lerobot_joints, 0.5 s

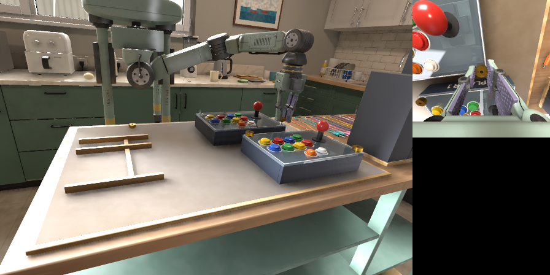R joints -85 112 94 73 67 93 -159, 632 437 98, 0 -1 -100, 16 99 0, 23. Torso joints 608. Base. Camera 1231 -119 305, -85 38 -38, 38 92 8
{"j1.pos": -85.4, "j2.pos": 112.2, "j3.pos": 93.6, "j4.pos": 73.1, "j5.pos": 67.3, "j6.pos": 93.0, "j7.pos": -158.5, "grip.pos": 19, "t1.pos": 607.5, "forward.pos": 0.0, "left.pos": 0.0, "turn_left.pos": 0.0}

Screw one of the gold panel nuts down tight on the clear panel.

{"j1.pos": -85.1, "j2.pos": 112.2, "j3.pos": 93.7, "j4.pos": 73.2, "j5.pos": 67.3, "j6.pos": 92.9, "j7.pos": -158.9, "grip.pos": 11, "t1.pos": 607.5, "forward.pos": 0.0, "left.pos": 0.2, "turn_left.pos": 0.0}
